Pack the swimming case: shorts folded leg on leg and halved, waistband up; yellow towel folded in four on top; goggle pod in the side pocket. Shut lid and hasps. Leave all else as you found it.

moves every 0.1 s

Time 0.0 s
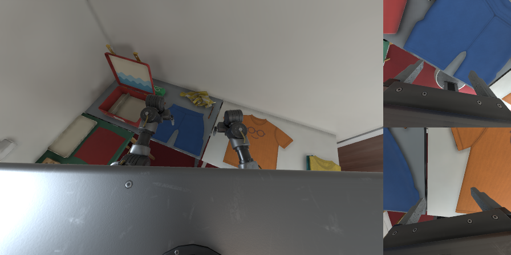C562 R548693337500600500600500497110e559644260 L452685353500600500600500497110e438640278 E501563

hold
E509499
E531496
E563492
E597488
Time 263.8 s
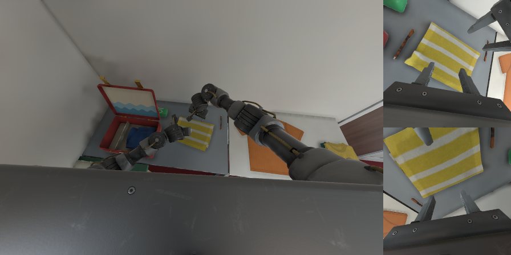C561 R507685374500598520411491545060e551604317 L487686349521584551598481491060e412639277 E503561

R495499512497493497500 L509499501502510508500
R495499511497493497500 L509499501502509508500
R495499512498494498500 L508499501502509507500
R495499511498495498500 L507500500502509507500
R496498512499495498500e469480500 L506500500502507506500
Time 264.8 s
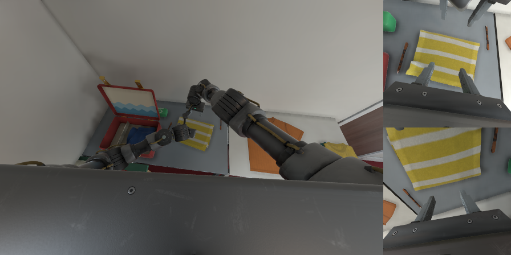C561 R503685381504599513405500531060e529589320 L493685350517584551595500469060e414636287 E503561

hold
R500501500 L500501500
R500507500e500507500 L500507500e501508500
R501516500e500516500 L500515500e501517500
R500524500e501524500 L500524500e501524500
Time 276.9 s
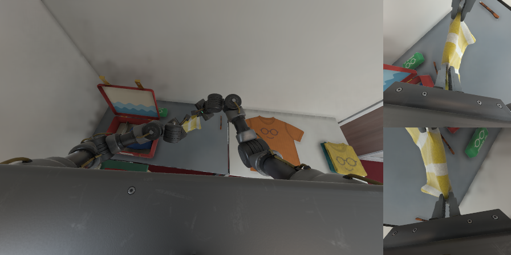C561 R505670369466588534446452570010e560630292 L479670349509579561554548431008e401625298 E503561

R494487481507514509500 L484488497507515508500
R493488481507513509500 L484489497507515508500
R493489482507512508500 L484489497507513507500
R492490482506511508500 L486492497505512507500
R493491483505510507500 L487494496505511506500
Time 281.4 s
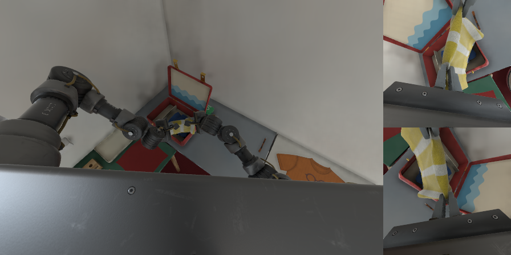C561 R499663355464573559483433572009e571641269 L467662347519570569518567428008e399578331 E503561

R503500500 L501500500
L501500500
hold
hold
hold
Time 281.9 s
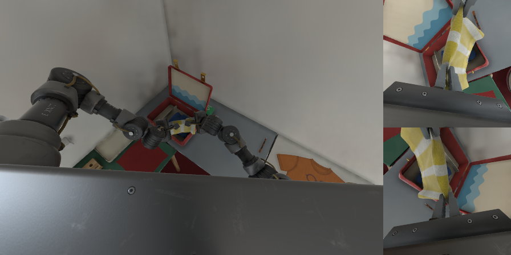C561 R499663355464573559483433572009e570641269 L467662347519570569518567428008e398578331 E503561

R500500500500500500500 L500500500500500500500
hold
hold
hold
hold
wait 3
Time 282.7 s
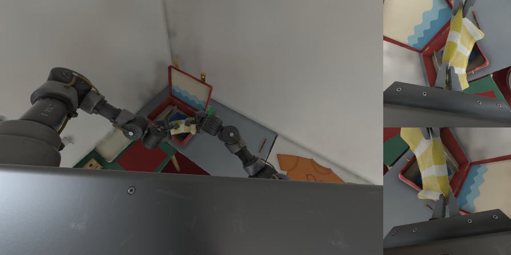C561 R499663355464573559483433572009e570641269 L467662347519570569517567428008e398578331 E503561

hold
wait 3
R500500502500502500500 L500501505500502500500
R500500505501505500500 L501501511501505500500e502489504
R500501508501507500500 L501501516501507500500e499489503
R500502509501509500500 L501501518501508500500e491494498
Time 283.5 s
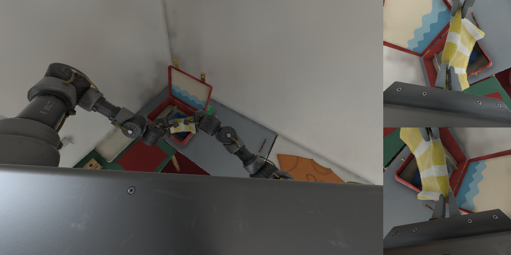C561 R499663357468572561488433573009e572640271 L467663351523569568512567427008e398575332 E503561

R499502509501510500500 L502501521501509500500e486498495
R499502510501511500500 L502501523501510500500e485501493
R500502511501511500500 L502502524501512500500e484502492
R500502513501512500500 L502502525501513500500e485502492
R500503513502513500500 L503503527501513500500e487502493
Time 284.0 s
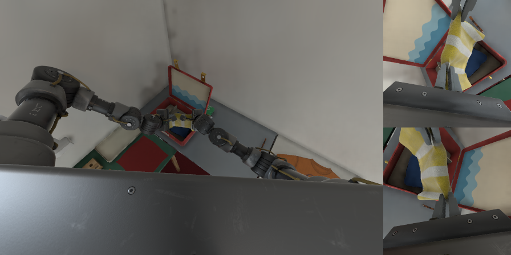C561 R498664362481571567502431573009e573636281 L469664363536568564498569427008e391575329 E503561

R500503514502514500500 L503503529501514500500e490503494
R500502514502514500500 L503503530502514500500e493504495
R499502514501514501500 L502503529502514500500e495504496
R499502513501514501500 L502502528501514500500e499504498
R500502514501515500500 L503502528501514501500e503502501
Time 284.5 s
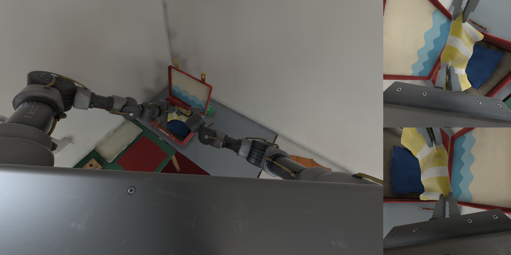C561 R498666369497569572519430569009e567630293 L470666377550567555482570431007e388578326 E503561

R500502513502514500500 L503502527501514501500e507499504
R500502513501513500500 L503503527501513501500e510502505
R500502512501512500500 L502502526501512500500e509504503
R500501511501511500500 L502502523501511500500
R499502509501510500500 L502502521501510500500
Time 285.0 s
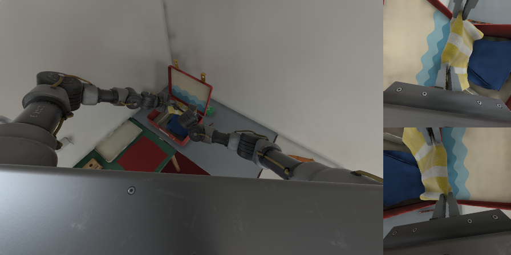C561 R498667375512568572533428562008e557625299 L471667390560566544468571438007e393579328 E503561

R500501509501510501500 L501501519502509501500
R500501508501509501500 L502501517501508501500
R500501506501507500500 L501501514501507501500
R500501503 L501501509
R501500501500502500500
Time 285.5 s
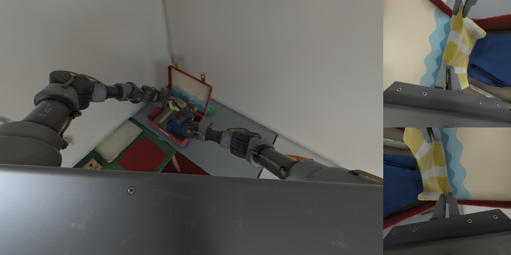C561 R498668378520567571539428557008e549622301 L472668397565566538461572442007e399580330 E503561

hold
L500499500
hold
hold
hold
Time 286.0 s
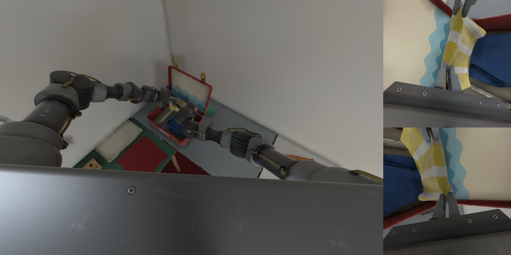C561 R498668379520567571540428557008e549622301 L472668397565566538461572443007e399580330 E503561

hold
hold
hold
hold
hold
